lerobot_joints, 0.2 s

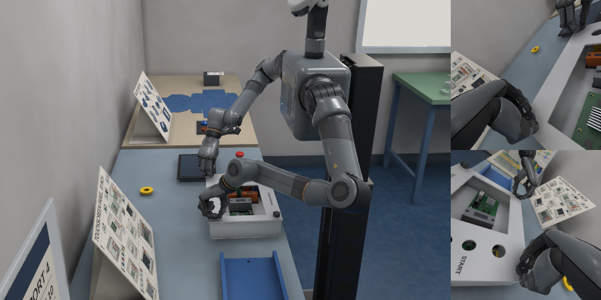R joints 9 74 -51 133 49 -35 -3, 386 -158 93, 1 0 -100, 47 88 1, 16, tips 9 29 123, 25 64 124, 6 60 123, -14 43 56. L joints -10 55 -41 134 12 -53 33, 386 153 92, -1 0 -100, -88 47 1, 17, tips 24 -29 123, 25 -65 124, 6 -60 123, -14 -42 57. Torso joints 762. Base. Camera 451 1497 928, -7 -91 -41, -100 7 1
{"right_j1.pos": 8.6, "right_j2.pos": 74.3, "right_j3.pos": -51.2, "right_j4.pos": 132.8, "right_j5.pos": 49.0, "right_j6.pos": -35.2, "right_j7.pos": -2.6, "right_grip.pos": 17, "right_thumb_x.pos": 9.4, "right_thumb_y.pos": 29.3, "right_thumb_z.pos": 122.7, "right_index_x.pos": 25.0, "right_index_y.pos": 63.7, "right_index_z.pos": 124.1, "right_middle_x.pos": 5.6, "right_middle_y.pos": 59.8, "right_middle_z.pos": 122.5, "right_ring_x.pos": -13.6, "right_ring_y.pos": 42.9, "right_ring_z.pos": 56.1, "left_j1.pos": -10.2, "left_j2.pos": 55.2, "left_j3.pos": -40.8, "left_j4.pos": 133.8, "left_j5.pos": 11.8, "left_j6.pos": -52.8, "left_j7.pos": 33.0, "left_grip.pos": 18, "left_thumb_x.pos": 23.7, "left_thumb_y.pos": -28.9, "left_thumb_z.pos": 123.0, "left_index_x.pos": 25.2, "left_index_y.pos": -65.0, "left_index_z.pos": 124.2, "left_middle_x.pos": 5.6, "left_middle_y.pos": -60.1, "left_middle_z.pos": 123.0, "left_ring_x.pos": -13.5, "left_ring_y.pos": -42.3, "left_ring_z.pos": 56.5, "t1.pos": 761.5, "forward.pos": 0.0, "left.pos": 0.0, "turn_left.pos": 0.0}

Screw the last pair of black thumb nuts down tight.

{"right_j1.pos": 8.7, "right_j2.pos": 74.4, "right_j3.pos": -51.1, "right_j4.pos": 132.9, "right_j5.pos": 49.2, "right_j6.pos": -35.3, "right_j7.pos": -2.5, "right_grip.pos": 21, "right_thumb_x.pos": 9.5, "right_thumb_y.pos": 26.2, "right_thumb_z.pos": 121.7, "right_index_x.pos": 25.5, "right_index_y.pos": 67.2, "right_index_z.pos": 124.1, "right_middle_x.pos": 5.6, "right_middle_y.pos": 64.9, "right_middle_z.pos": 122.5, "right_ring_x.pos": -13.5, "right_ring_y.pos": 42.4, "right_ring_z.pos": 57.0, "left_j1.pos": -10.3, "left_j2.pos": 54.7, "left_j3.pos": -41.0, "left_j4.pos": 133.9, "left_j5.pos": 11.0, "left_j6.pos": -53.3, "left_j7.pos": 33.5, "left_grip.pos": 23, "left_thumb_x.pos": 24.3, "left_thumb_y.pos": -26.1, "left_thumb_z.pos": 121.9, "left_index_x.pos": 25.7, "left_index_y.pos": -69.5, "left_index_z.pos": 124.2, "left_middle_x.pos": 5.6, "left_middle_y.pos": -65.8, "left_middle_z.pos": 122.9, "left_ring_x.pos": -13.5, "left_ring_y.pos": -42.2, "left_ring_z.pos": 57.0, "t1.pos": 761.5, "forward.pos": 0.0, "left.pos": 0.0, "turn_left.pos": 0.0}
